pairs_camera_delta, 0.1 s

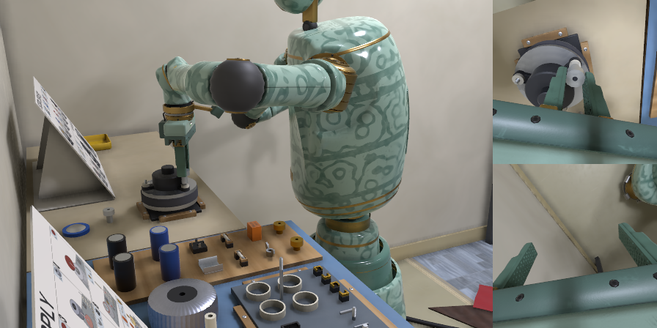R 249 -75 1981, 5 94 33, 0 33 -94, 110. L -144 12 1214, 3 95 32, -10 32 -94, 23. Base. Camera 1328, -3 -95 -32

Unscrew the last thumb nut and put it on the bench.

R: position x=+0 y=+0 z=+0 | L: position x=+1 y=+0 z=-1 rotation rx=-0.9 ry=-20.1 rz=-6.9 grip=-23 | base forward=+0 left=+0 turn_left=+0.0
